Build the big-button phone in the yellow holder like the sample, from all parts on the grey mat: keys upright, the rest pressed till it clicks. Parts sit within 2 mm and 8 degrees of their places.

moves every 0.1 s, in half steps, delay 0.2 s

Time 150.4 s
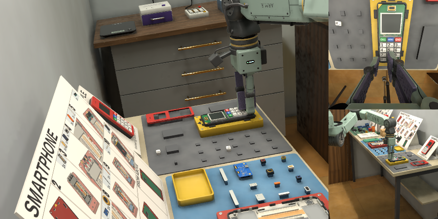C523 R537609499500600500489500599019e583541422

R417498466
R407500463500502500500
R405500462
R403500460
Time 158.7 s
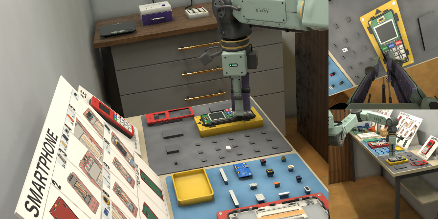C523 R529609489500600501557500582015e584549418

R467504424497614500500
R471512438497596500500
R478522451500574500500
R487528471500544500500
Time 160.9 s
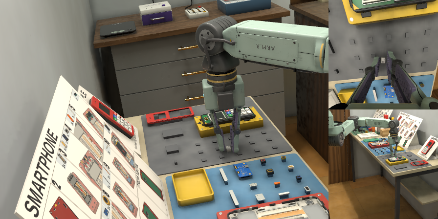C523 R520618470500600500600500498011e589561412

hold
hold
R500484500
R500466503
R506450515500498500500
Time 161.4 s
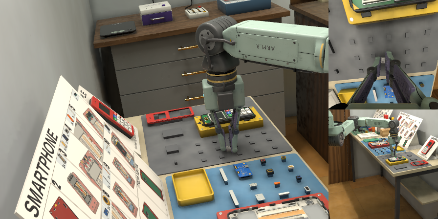C523 R520618470500600500600500498009e589560412

R515448533e490480510
R528464564500494500500
R540484594500490500500
R544498605500490500500
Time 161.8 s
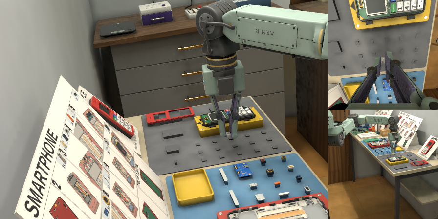C523 R522608475500600500600500500009e587556414

R544500608501490498500
R545502603501490498500
R539502591501492498500
R526508560501494498500
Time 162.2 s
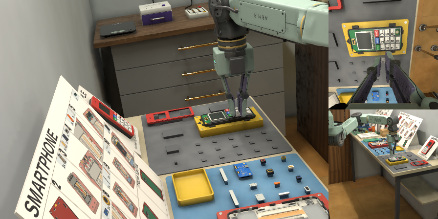C523 R532607499500600500600500508009e578552422

R510510526
R502508507
hold
hold
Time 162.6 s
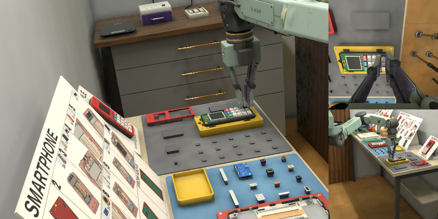C523 R536609508500600500599500511009e574552426

hold
R501504498
R501508498500502500500
R501510498
R500508500
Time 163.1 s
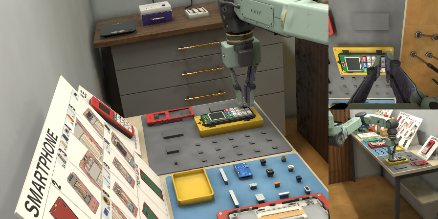C523 R536610507501600500599499511009e574552425

hold
hold
R500502500500500500506
hold
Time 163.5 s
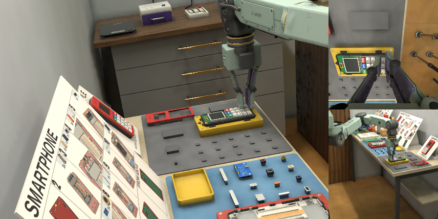C523 R536611507501600500599499510009e574553425

hold
R497502500
R497500500
R498494499
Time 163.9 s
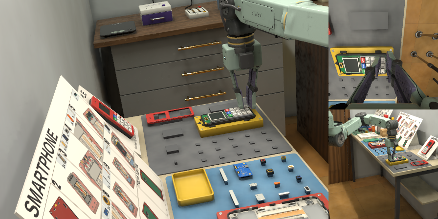C523 R536611507501600500599499510015e574553425

R500488500
R500488500
hold
hold
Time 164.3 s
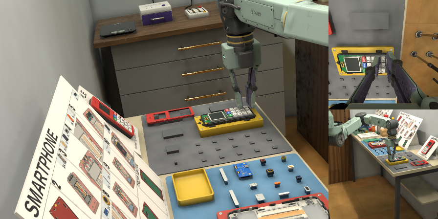C523 R536609507500600500599500510015e574552425

hold
R479500506500480500540
R452500515500456500540
R422500527500428500540
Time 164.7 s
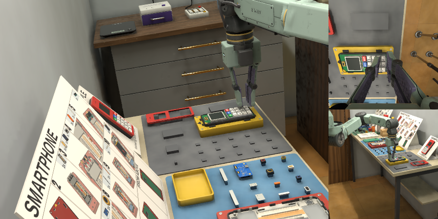C523 R535609508500600500599500515015e573552426

R399500532499408502540
R389500536499398502540
R389500536500398503533
R389500536500396503500
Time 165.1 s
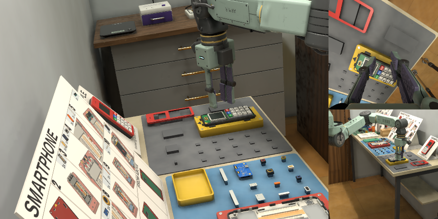C523 R512609515501600500565499576048e564548438

R391502533500398503500
R401508530500410503500
R422514527500428503500
R453524516500456503500
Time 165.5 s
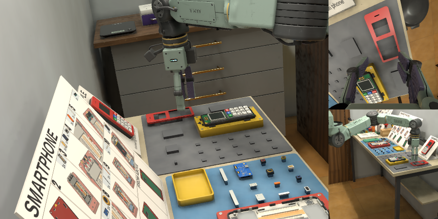C523 R493610521501600500509500600068e555548455

R482528506500482503500
R497518500
R500506500
hold
